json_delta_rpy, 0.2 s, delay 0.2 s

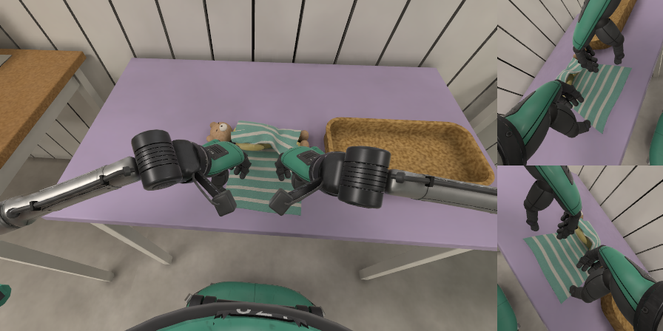R 367 -57 57, 0 0 -100, 89 46 0, 40, tips 15 19 125, 21 74 125, 4 75 125, -13 75 121, -27 77 110. L 367 68 57, 2 -1 -100, -82 58 -2, 40, tips 15 -19 124, 21 -75 126, 4 -74 125, -12 -75 121, -28 -77 109. Base. Camera 130 6 498, 54 6 -84, 9 -100 -1

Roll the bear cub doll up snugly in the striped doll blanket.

{"right": {"position": {"x": 31.8, "y": 4.8, "z": 9.4}, "rotation": {"roll": -0.2, "pitch": -0.2, "yaw": -6.4}}, "left": {"position": {"x": 38.3, "y": -1.0, "z": 10.5}, "rotation": {"roll": -1.4, "pitch": -1.8, "yaw": -3.0}}}
